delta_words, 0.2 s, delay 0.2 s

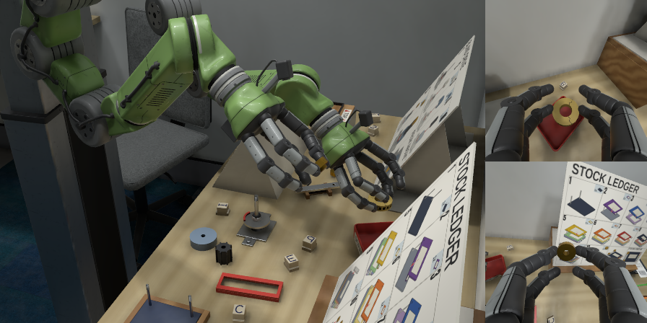R 77 431 689, 64 58 -51, -43 -28 -86, 23, tips 19 -19 147, 18 21 147, -18 17 146, -18 -17 146. L 239 597 873, 59 59 -55, -68 0 -73, 37, tips 18 27 147, 18 -27 147, -18 -28 147, -18 27 147. Base. Camera 741, -2 51 86, 100 3 0

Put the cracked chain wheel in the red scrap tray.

R right 0 close 16t500505498i500494498m500496499r500503499 L right 18 down 46 away 3 tipaway 5 ccw 9 tipleft 7 open 1t500500500i500500500m500510498r500489498 B500500500
